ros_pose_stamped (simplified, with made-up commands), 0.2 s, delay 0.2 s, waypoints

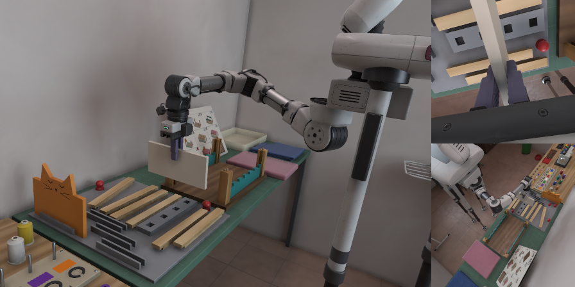R 645 230 994, 0 -7 -100, 0 -100 7, 12. Base. Camera 96 1020 1318, 45 -85 -27, -87 -49 10
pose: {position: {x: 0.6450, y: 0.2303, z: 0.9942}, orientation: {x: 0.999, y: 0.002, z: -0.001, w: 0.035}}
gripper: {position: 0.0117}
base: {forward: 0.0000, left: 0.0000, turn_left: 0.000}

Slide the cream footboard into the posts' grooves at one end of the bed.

pose: {position: {x: 0.6527, y: 0.1059, z: 1.0114}, orientation: {x: 0.999, y: 0.002, z: 0.000, w: 0.048}}
gripper: {position: 0.0000}
base: {forward: 0.0000, left: 0.0002, turn_left: 0.001}
